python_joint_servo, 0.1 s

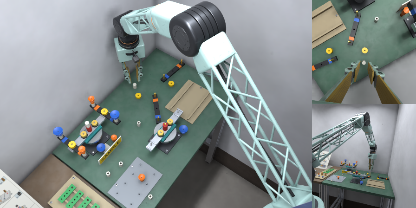R joints 16 52 77 0 51 21, 921 -259 86, -2 1 -100, 61 79 0, 32. Torso joints 150. Base. Camera 240 432 1312, 34 -43 -84, -80 -60 -1
arm.servo_j([0.284, 0.915, 1.346, 0.004, 0.899, 0.370])
arm.gripper.move(0.032)
torso.move(0.150)
base.move(0.000, 0.000, 0.000)

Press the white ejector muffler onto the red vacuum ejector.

arm.servo_j([0.284, 0.927, 1.377, 0.002, 0.833, 0.373])
